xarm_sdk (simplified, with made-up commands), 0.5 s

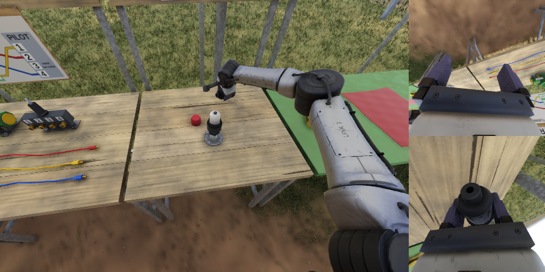R 670 -547 92, 33 -27 -91, 91 -15 38, 54. L 380 441 385, 5 -2 -100, 90 43 4, 94. Base. Head -39 53. Camera 218 -47 590, 47 -38 -79, -63 -78 0
right.set_servo_cartesian([670.3, -546.7, 91.7, 157.4, 11.3, 75.7])
right.set_gripper_position(489)
left.set_servo_cartesian([380.2, 441.0, 385.1, 177.9, 2.4, 115.3])
left.set_gripper_position(850)
base.move(0.0, 0.0, 0.0)
head.move(-39.0, 52.6)

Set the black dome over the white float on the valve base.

right.set_servo_cartesian([625.3, -485.1, 161.4, 151.8, -18.7, 70.5])
right.set_gripper_position(444)
left.set_servo_cartesian([380.0, 441.3, 385.2, 177.9, 2.3, 115.3])
